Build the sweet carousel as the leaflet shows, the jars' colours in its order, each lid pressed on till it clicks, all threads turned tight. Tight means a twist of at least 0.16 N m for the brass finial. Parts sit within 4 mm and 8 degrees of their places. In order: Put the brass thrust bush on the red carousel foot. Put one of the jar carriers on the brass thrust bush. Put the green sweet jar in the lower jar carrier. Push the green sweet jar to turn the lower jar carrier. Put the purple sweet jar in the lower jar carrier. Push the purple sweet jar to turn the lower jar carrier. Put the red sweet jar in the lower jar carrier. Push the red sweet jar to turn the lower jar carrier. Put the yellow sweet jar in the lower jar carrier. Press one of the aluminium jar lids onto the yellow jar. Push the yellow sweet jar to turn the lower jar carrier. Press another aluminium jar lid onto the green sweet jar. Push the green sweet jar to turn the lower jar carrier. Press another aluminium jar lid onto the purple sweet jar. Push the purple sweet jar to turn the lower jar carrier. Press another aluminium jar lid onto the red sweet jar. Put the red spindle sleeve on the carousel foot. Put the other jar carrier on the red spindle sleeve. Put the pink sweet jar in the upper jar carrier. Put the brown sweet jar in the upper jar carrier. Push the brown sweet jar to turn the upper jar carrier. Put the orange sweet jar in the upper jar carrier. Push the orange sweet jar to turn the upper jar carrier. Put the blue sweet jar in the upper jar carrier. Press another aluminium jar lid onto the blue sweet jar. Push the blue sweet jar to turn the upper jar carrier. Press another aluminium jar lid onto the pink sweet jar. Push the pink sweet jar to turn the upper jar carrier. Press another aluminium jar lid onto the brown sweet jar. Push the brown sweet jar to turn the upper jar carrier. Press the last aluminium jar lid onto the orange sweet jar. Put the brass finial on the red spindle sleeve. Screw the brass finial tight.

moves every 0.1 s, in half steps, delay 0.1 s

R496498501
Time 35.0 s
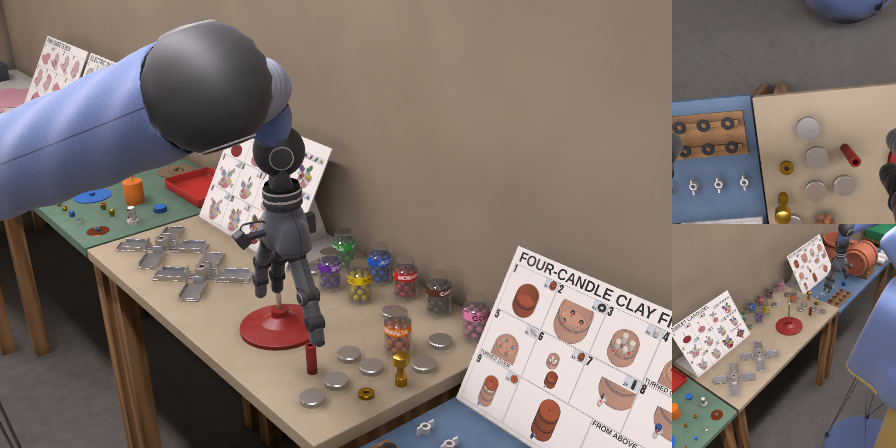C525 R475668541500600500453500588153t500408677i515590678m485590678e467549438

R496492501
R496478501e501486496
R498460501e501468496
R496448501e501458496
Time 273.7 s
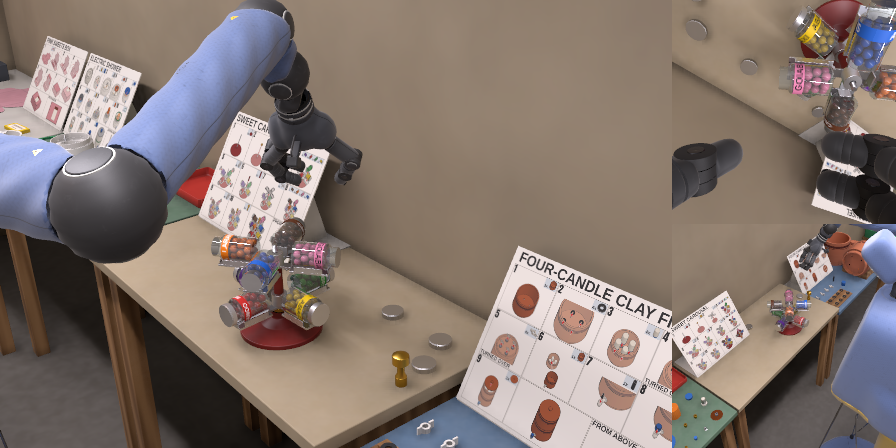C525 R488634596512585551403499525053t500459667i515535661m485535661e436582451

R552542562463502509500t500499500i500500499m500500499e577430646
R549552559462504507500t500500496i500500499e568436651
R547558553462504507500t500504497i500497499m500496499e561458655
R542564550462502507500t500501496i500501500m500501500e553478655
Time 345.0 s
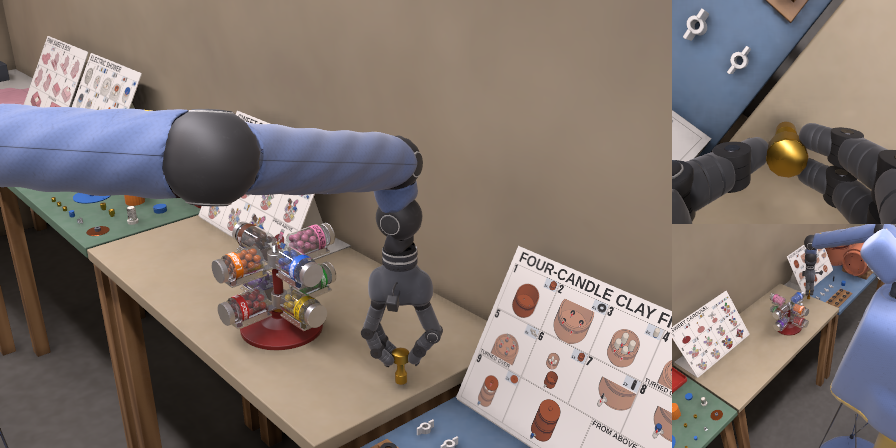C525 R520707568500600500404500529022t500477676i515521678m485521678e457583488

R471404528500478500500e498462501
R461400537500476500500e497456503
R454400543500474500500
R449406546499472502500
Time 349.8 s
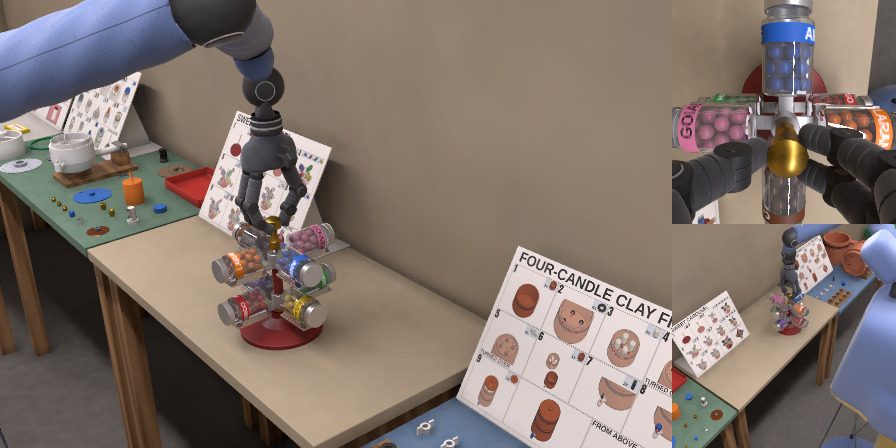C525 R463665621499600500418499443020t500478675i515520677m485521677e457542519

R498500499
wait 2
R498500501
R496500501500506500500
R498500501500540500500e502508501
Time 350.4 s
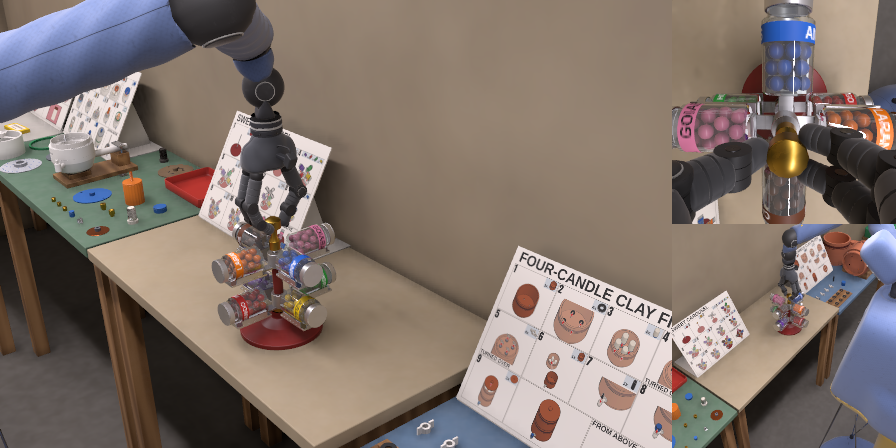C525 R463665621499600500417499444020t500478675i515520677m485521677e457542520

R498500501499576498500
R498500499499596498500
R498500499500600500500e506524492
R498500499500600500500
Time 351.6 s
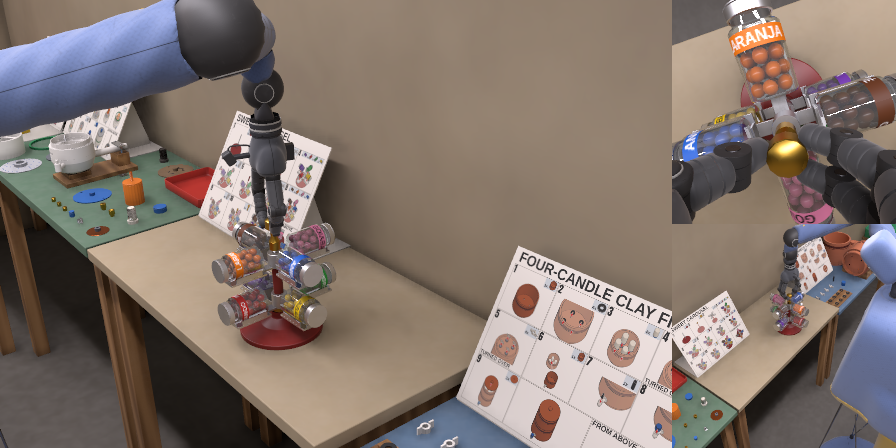C525 R462665620499600501482499598020t500478675i515520677m485520677e459552515

R494500502500600500500
R494500502500600500500e504518499
R494500502500598500500
R495500504500598500500e504516499
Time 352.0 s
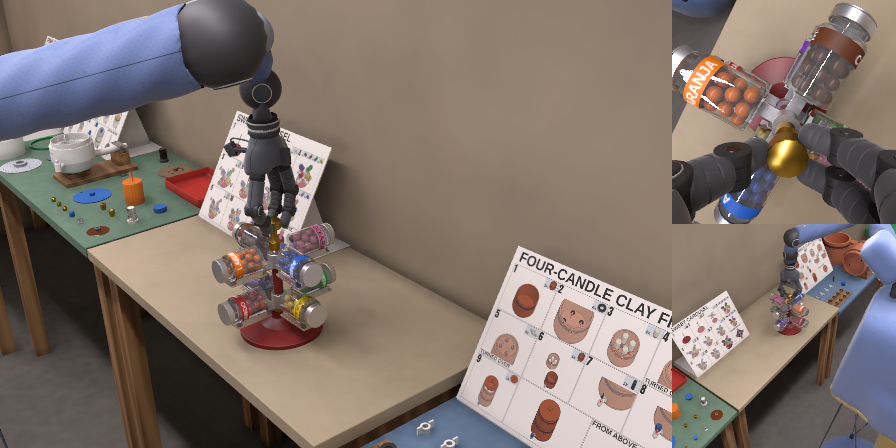C525 R462665620500600501551499586020t500478675i515520677m485520677e460555515

R497500503500600500500
R497500503500574500500
R497500503500534500500
hold
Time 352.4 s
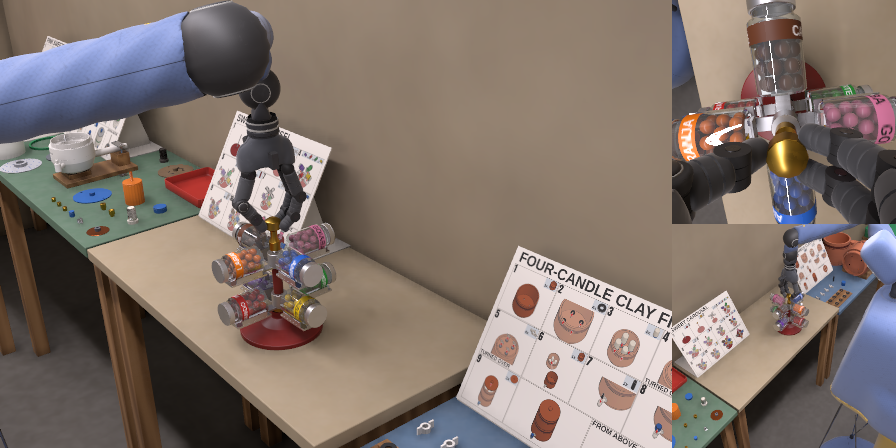C525 R461665621500600501590499543020t500478675i515520677m485520677e460557515

R496500501500502500500
hold
Rt500521492i500483494m500483494
R496502501t500510497i500492498m500492498
Rt500499500i500500501m500500501
Rt500499500i500502500m500502500
Rt500498500i500503500m500503500
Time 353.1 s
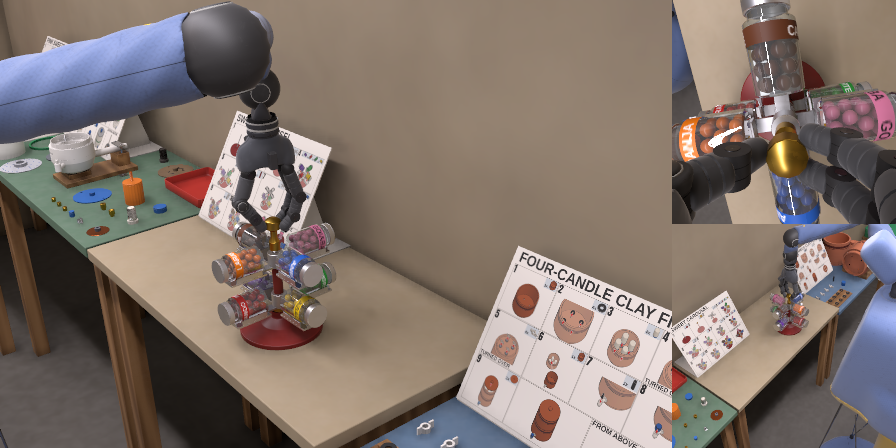C525 R461665621500600501591499541022t500477676i515521678m485521678e461558515

Rt500498499
Rt500498500i500502500
hold
Ri500502500m500502500
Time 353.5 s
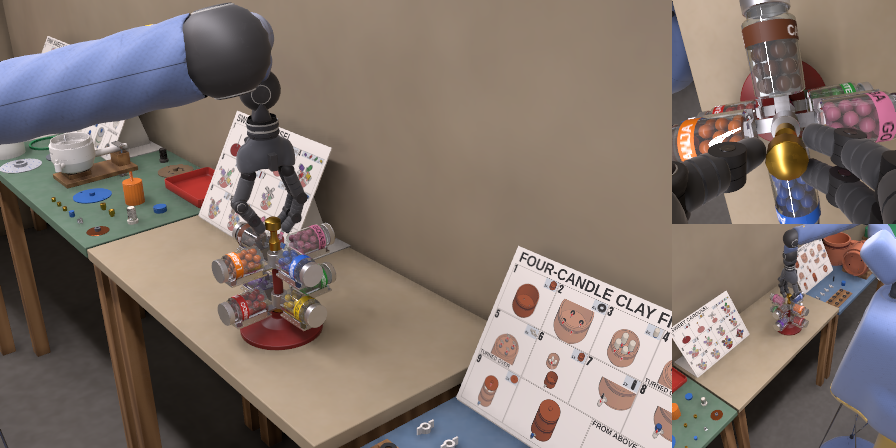C525 R461666621500600501591499541028t500474675i515524678m485524678e461558515

Re498490501
R498494501t500499500m500502500e496482501
R498494501500478500500t500499501i500501500e493468504
R498496501500442500500t500498501i500501500m500501500
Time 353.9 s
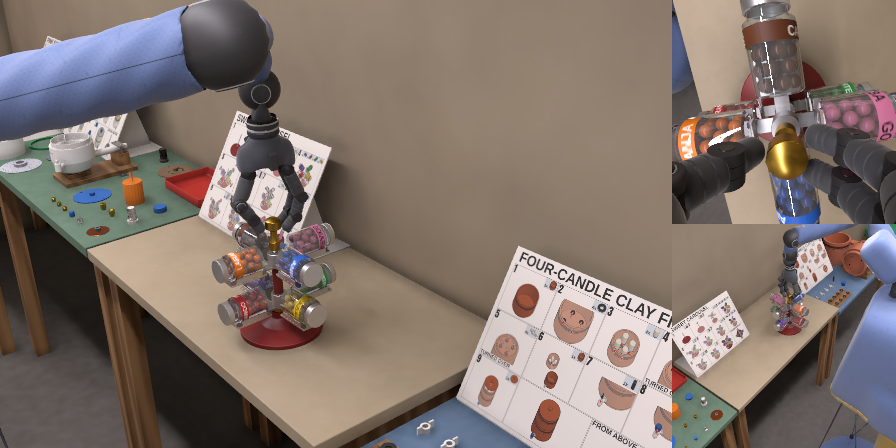C525 R461666621500600501588500547031t500473676i515526678m485526678e460553515

R498496501500420500500e496482499
R499498498500410500500i500501500
R499496498500406500500e496486501
R500496500500404500500
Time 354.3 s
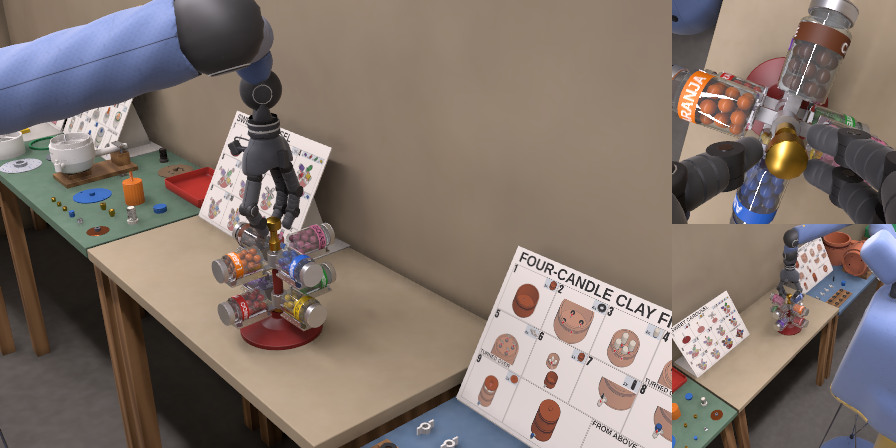C525 R462666620500600501551499586032t500472677i515527678m485527678e459551516

R498496501500402500500
R498498501500400500500e497490505
R499496502500400500500
R499496502500402500500e496482507
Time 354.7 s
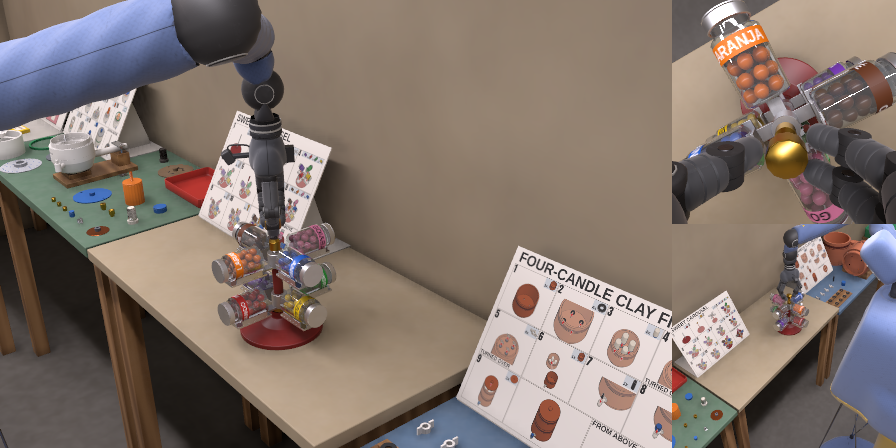C525 R462666620499600501481499598033t500472677i515527678m485527678e458547516

R498496501500402500500
R498496501500402500500
R499496502500404500500e497486509
R499498502499408498500e500498506
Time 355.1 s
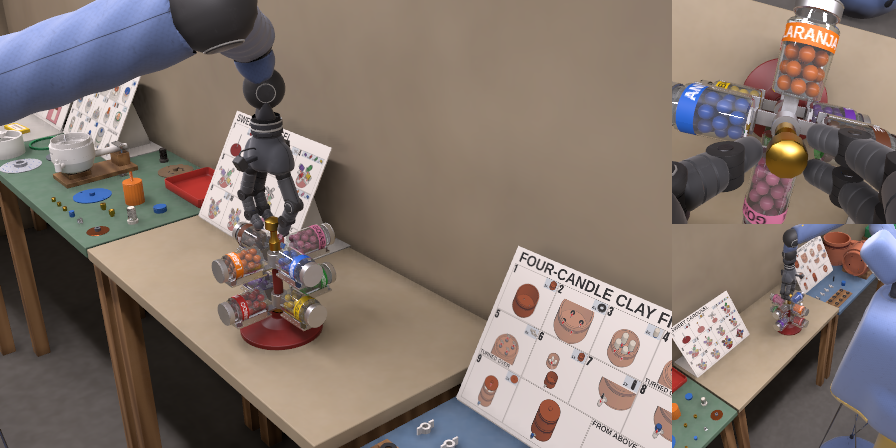C525 R462666621498600500421499561033t500472677i515527678m485527678e457544518

R499498502499406498500
R497498503500404500500
R497496503500402500500e497486509
R496496501500400500500
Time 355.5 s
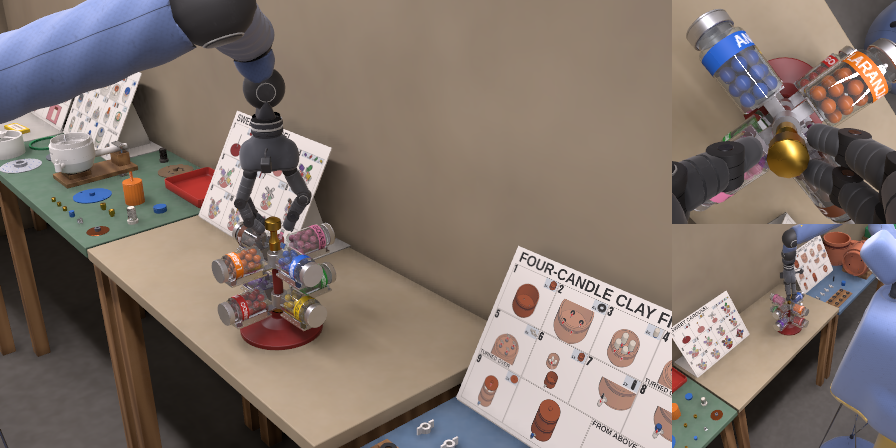C525 R463666621499600499400499496033t500472677i515527678m485527678e457542520

R496496501500400500500e495482510
R494498502500402500500
R495496504500402500500e495482510
R496496501500400500500
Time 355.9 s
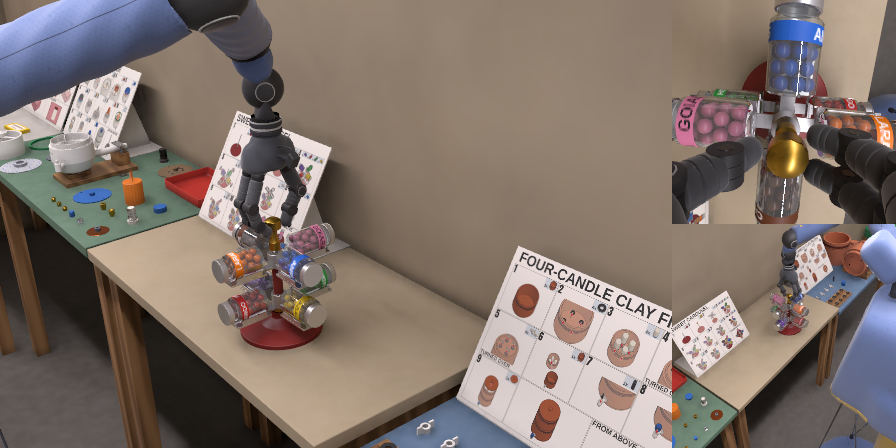C525 R462666621500600499428499430033t500472677i515527678m485527678e456538522

R496496501500400500500e494482508
R494498500500402500500
R494496502500402500500e492482509
R496496501500400500500
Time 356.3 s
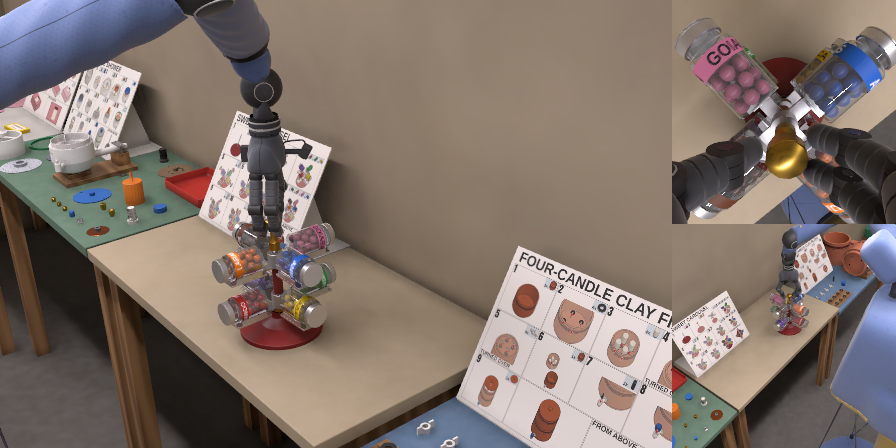C525 R462666622500600499503499400033t500472677i515527678m485527678e453532524

R496496501500400500500
R496496499500402500500e493482504
R496496499500402500500
R496496499500400500500e492480507
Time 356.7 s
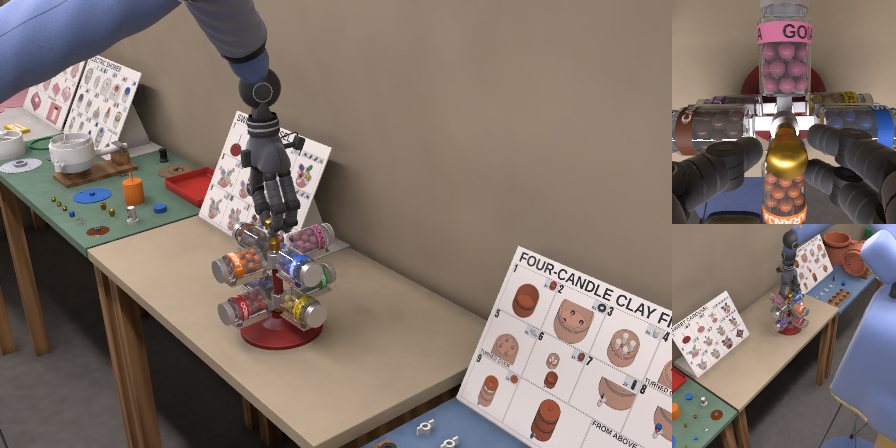C525 R462665621501600499562499421033t500472677i515527678m485527678e452529525

R496498499500400500500
R496496499500412500500
R495498497500450500500
R498498499500484500500
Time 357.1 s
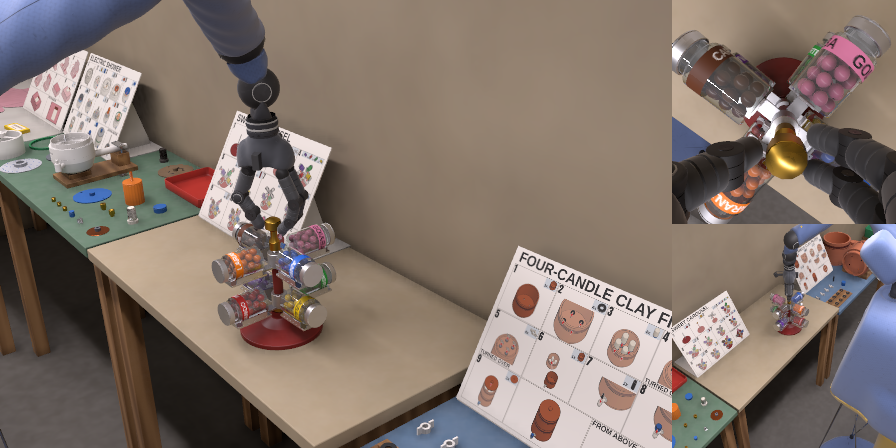C525 R461666621501600500597499478033t500472677i515527678m485527678e450524527

hold
Rt500505500i500496500m500495500
hold
Rt500505500i500496500m500495500e508516493
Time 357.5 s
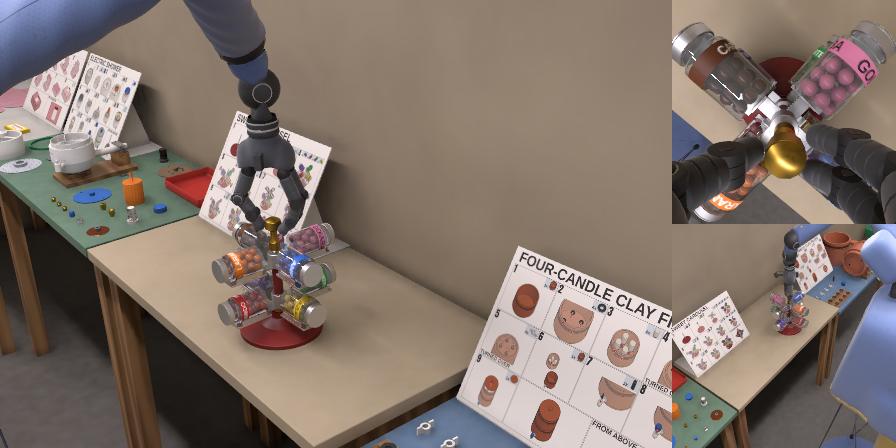C525 R462666621501600500598499478029t500474677i515525678m485525678e450524527

Rt500500499i500496500m500495500
Rt500499500i500496501m500499500
Ri500496501
Rt500502499i500499499m500498499
Rt500512496i500493497m500491497
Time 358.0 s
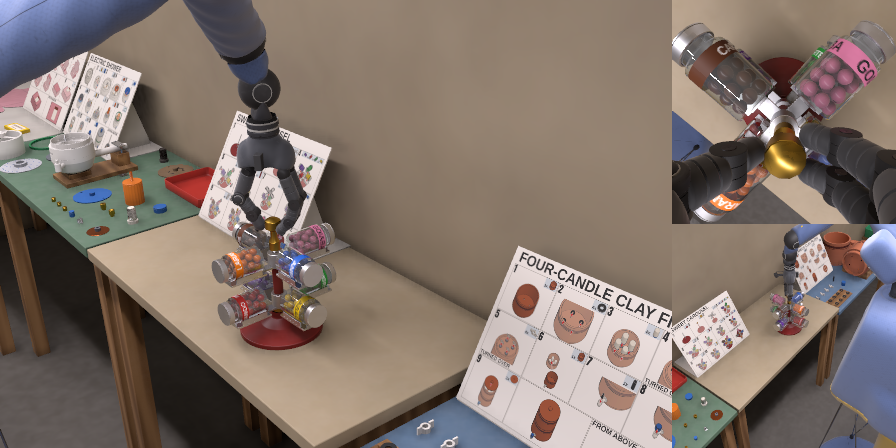C525 R462666621501600500598499478025t500474677i515521679m485522678e451525526

Rt500518493i500488495m500486495
Rm500486495
Rt500517494i500487495m500486495
Rm500486495
R496496501500512500500m500485495
R496496501500548500500t500518493i500487495
R497496503500582500500i500486495m500484495
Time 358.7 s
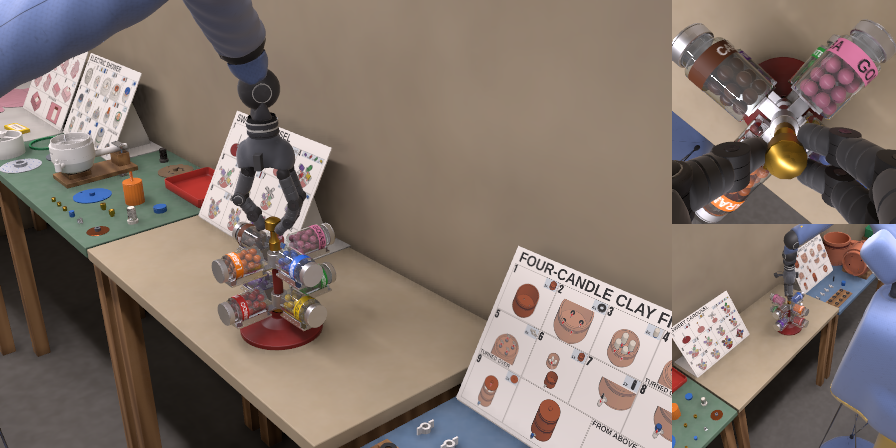C525 R461666621501600500596499471021t500477676i515520678m485520678e451527525

R499496502502598499500t500519492i500485494m500483494e510526493
R499496502502600499500t500522491i500483493m500481493
R499496502500600500500
R499496502500600500500e510524497
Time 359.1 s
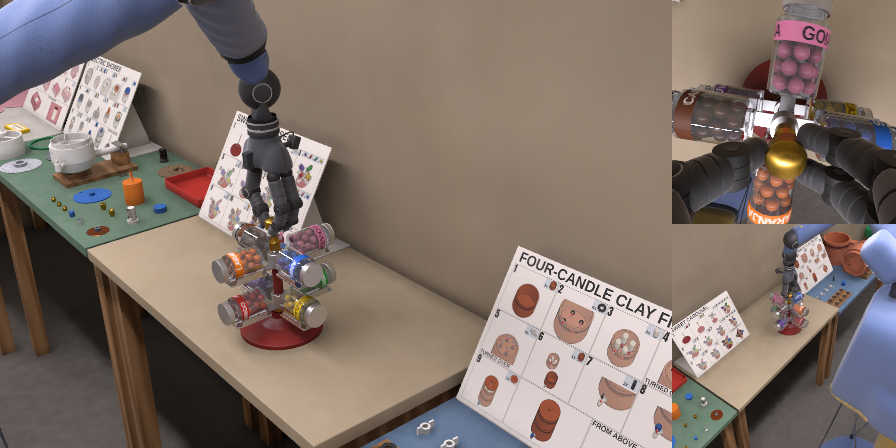C525 R462666621501600500561500421021t500477676i515519677m485520678e453530524

R499496502499600498500
R499496502499600498500
R499496502500600500500e510526491
R500496500502600499500
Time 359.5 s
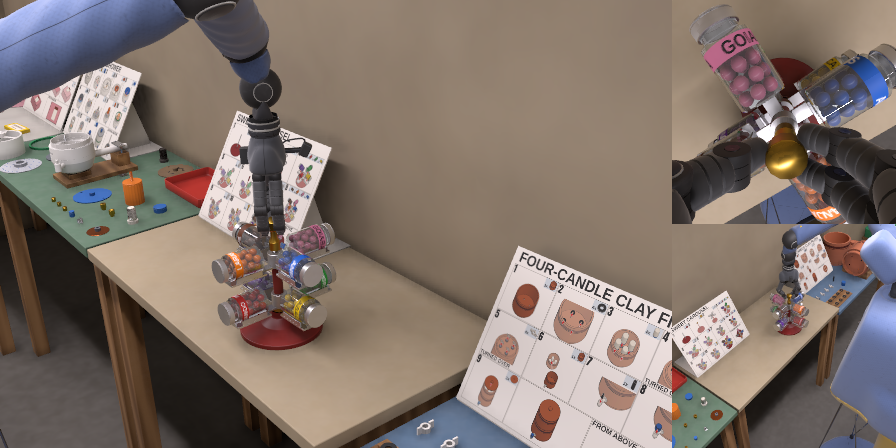C525 R462666621500600499483499401020t500477676i515519677m485520678e455536523

R498496501502600499500e508524491
R498496501500600500500
R498496501500598500500
R498496501499598498500e507522494
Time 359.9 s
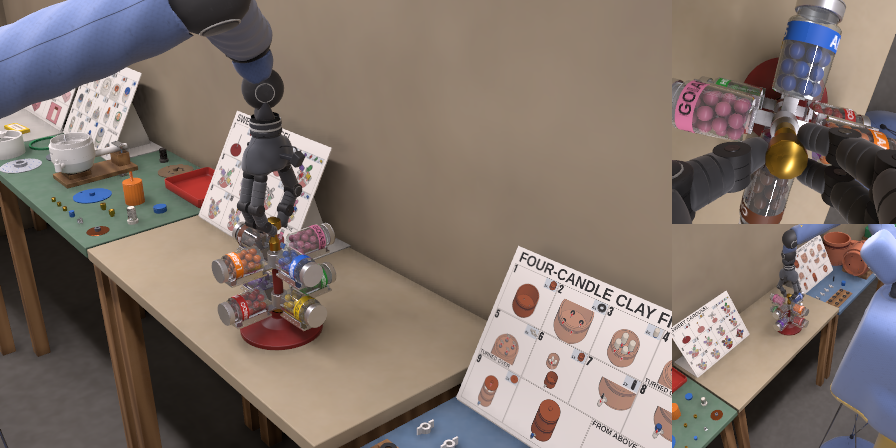C525 R462666621499600499427499431020t500477676i515519677m485520678e456539521

R498496501499600498500
R498496501500600500500e506520492
R498496501500600500500
R498496499499600498500
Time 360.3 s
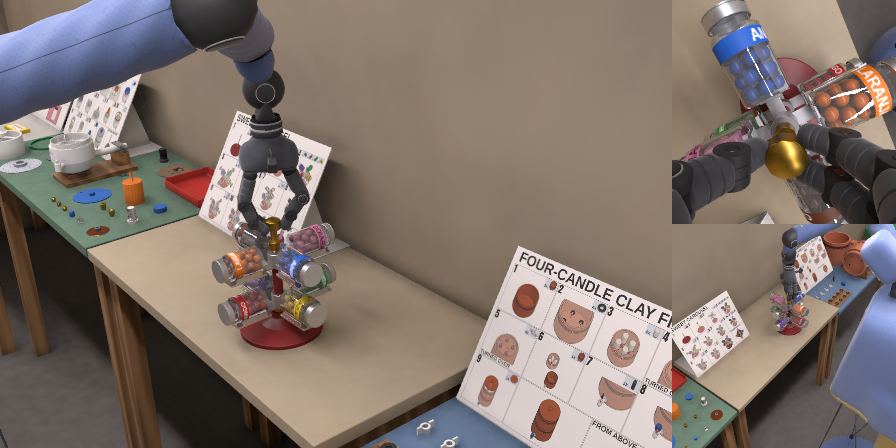C525 R462666621499600499400499497020t500477676i515519677m485520678e457544519

R498496499499600498500e505522488
R498496499500600500500
R498496499500600500500e503518491
R496496499499598498500
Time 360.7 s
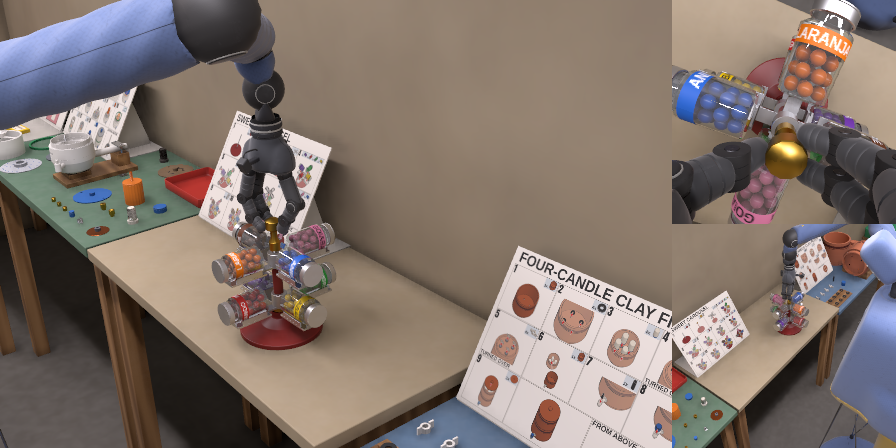C525 R462666621499600500424499565020t500477676i515519677m485520678e458548517

R496496501499598498500e504516493
R496496501500596500500
R496496501500596500500e505518494
R496496501500596500500
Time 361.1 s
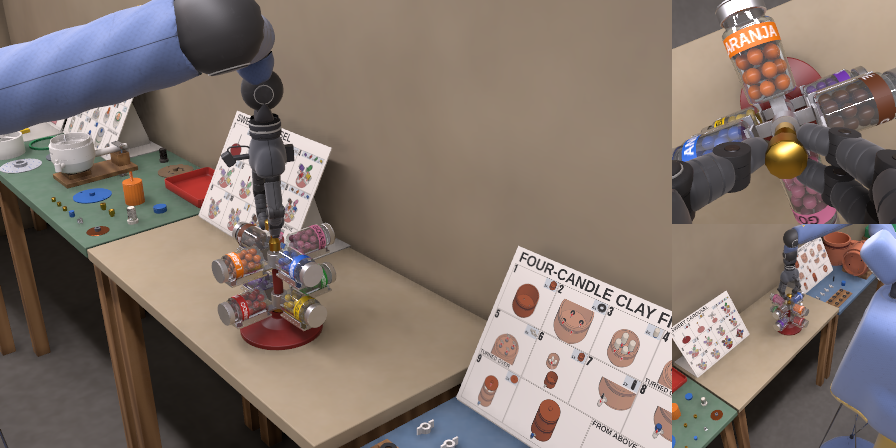C525 R462666620499600501486499599020t500477676i515519677m485520678e459551516

R496496501500594500500e503514495
R496496501500594500500
R494496502500596500500
R494496502500596500500e504514499
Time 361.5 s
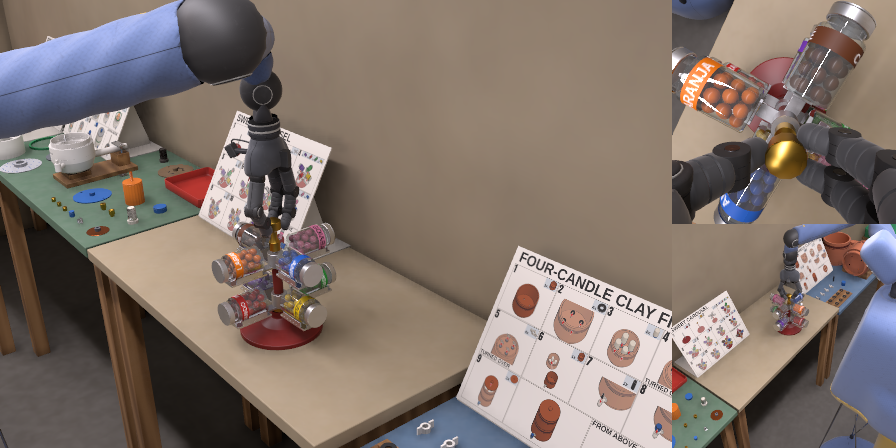C525 R462666621500600501560499580020t500477676i515519677m485520678e460555515

R496496501500588500500
R496496501500556500500
R496496501500522500500
hold
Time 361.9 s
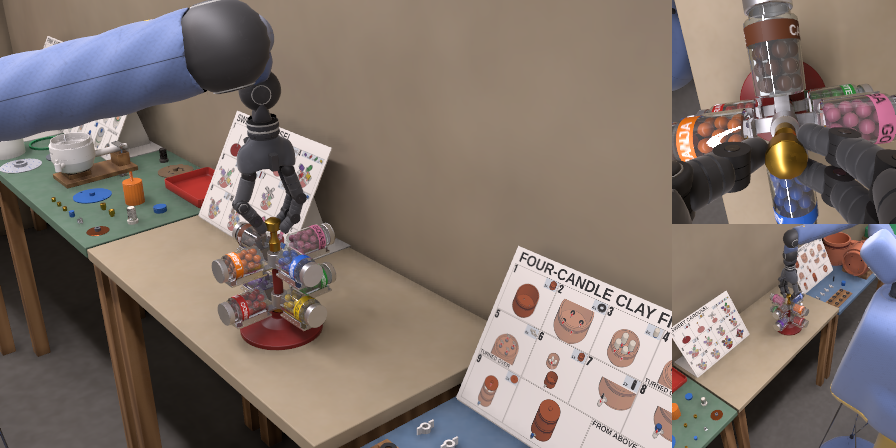C525 R462666621500600501591499541020t500477676i515519677m485520678e460556515

hold
Rt500517493i500487495m500486495
Rt500506498i500495498m500495498
Rt500499500i500501500m500501500
Rt500498500i500502500m500502500
Rt500497500i500503500m500503500
Rt500497500i500503500m500503500
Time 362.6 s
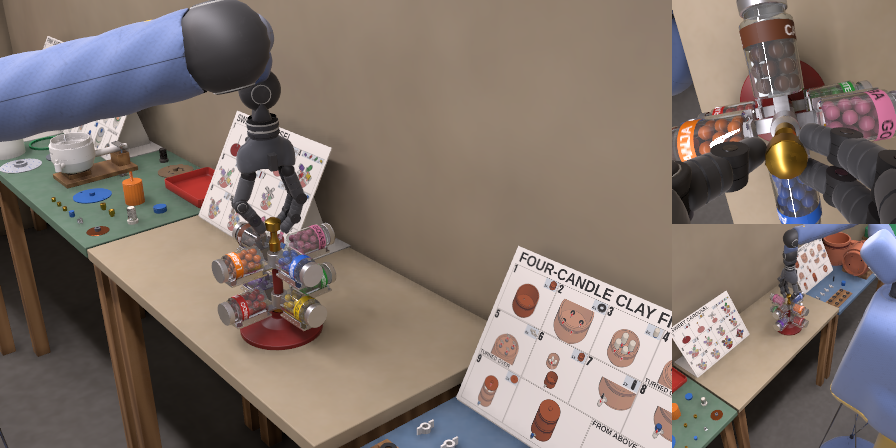C525 R462666621500600501592499540025t500475676i515522678m485522678e460556515

Ri500503500
Rt500499500i500503500m500503500
R496498499499494498500
R498498499500460500500i500502500e498496501
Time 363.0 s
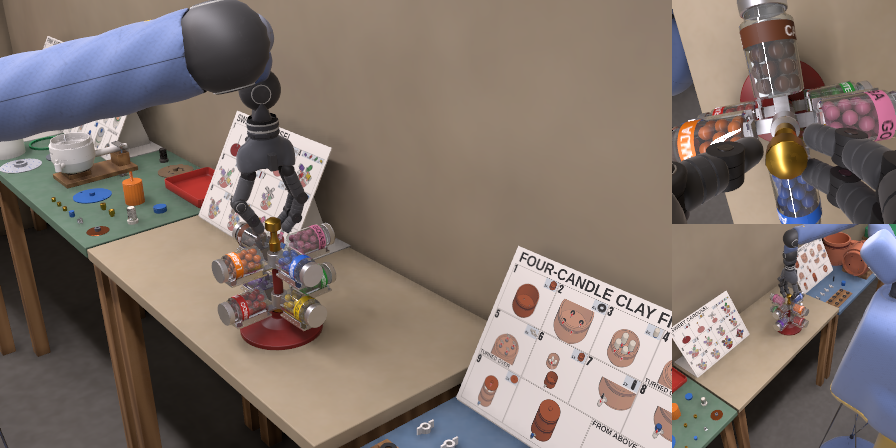C525 R462666621500600501592499540031t500472676i515525678m485526678e460556515

R498496499500426500500
R498496501500408500500e498490499
R498498501500404500500t500499500
R500496500500404500500
